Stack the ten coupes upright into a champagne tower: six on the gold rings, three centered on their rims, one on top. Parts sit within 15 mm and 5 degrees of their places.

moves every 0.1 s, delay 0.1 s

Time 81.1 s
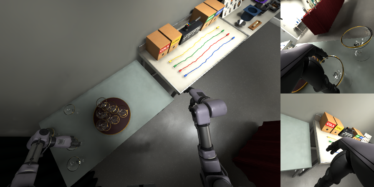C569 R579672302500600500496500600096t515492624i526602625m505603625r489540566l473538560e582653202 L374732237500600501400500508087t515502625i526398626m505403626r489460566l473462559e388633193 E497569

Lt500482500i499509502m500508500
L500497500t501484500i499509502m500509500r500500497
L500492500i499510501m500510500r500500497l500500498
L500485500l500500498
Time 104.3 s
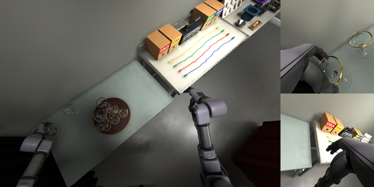C569 R579672302500600500496500600096t515492624i526602625m505603625r489540566l473538560e582653202 L341715263499600500565501424080t515499625i525404625m505405626r488459557l473461553e388629180 E497569

L541476521500519499500
L541477521500519499500
L543477522500519499500
L542479521500518500500
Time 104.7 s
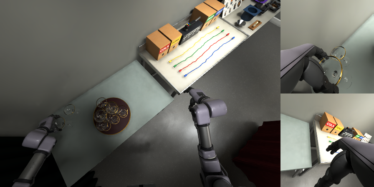C569 R579672302500600500496500600096t515492624i526602625m505603625r489540566l473538560e582653202 L360705272500600500541501409080t515499625i525404625m505405626r488458556l472461551e384624176 E497569

L542479522500518500500
L543479522500519499500
L542480521500518499500
L542481521500518499500
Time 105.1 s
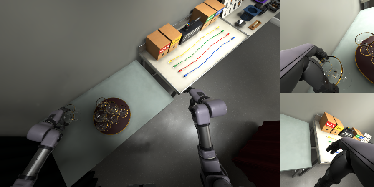C569 R579672302500600500496500600096t515492624i526602625m505603625r489540566l473538560e582653202 L379696281499600500515501401080t515499625i525404625m505405626r488458556l472461551e385626178 E497569

L543482522500519499500
L542482522500519500500
L542484521500518500500
L541486521500517499500
